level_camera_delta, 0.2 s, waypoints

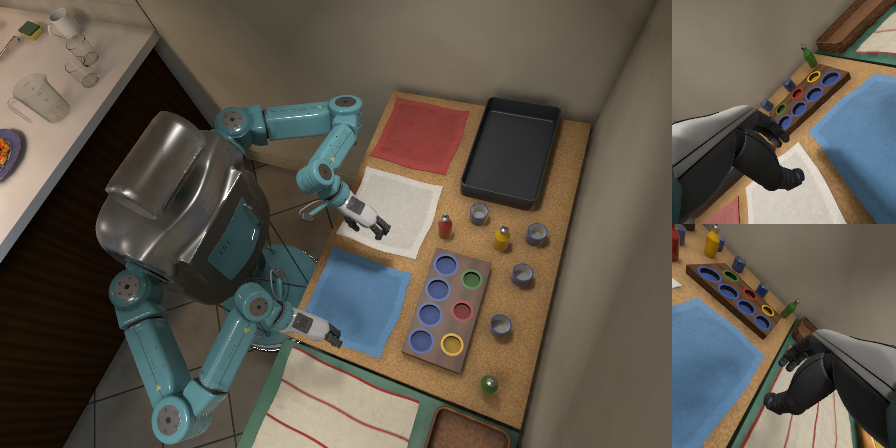R -252 1036 229, 0 100 0, 91 0 -41, 47, tips 15 18 124, 21 79 125, 4 81 125. L -135 1027 485, 0 100 0, -91 0 41, 47, tips 15 -18 124, 21 -79 125, 4 -81 125. Base. Camera 1984, -19 88 44, 98 21 0

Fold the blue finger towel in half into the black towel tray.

R506525512500500500507t499494500i500503500m500500501 L491525480500500500508t499506500i500497500m500499501 B500500500
